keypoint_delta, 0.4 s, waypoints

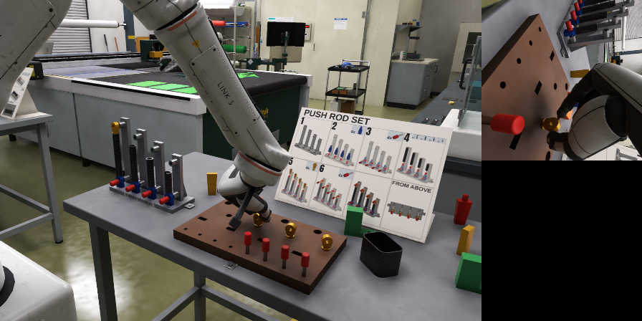R 51 425 821, 45 76 47, -72 0 69, 14, tips 22 42 177, 22 94 178, 9 62 105, -14 57 94, -31 55 85. Base. Camera 462, 1 33 94, 100 -2 0

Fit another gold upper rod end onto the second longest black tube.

R499508499493500508508500494t500507500i500493500m500500500r500500500l500500500 B500500500
